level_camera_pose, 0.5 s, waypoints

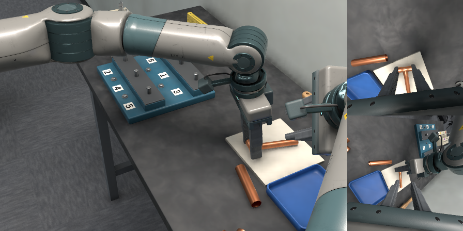R 219 493 550, -13 75 65, 6 -65 76, 36. L 174 641 642, 17 99 3, -19 0 98, 40. Camera 664, 0 65 76, 100 1 0
R555623388487575565506435576036 L543660411517599503481500598040

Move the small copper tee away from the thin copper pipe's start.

R555623388488575565506436576036 L544660411516599503481500598030
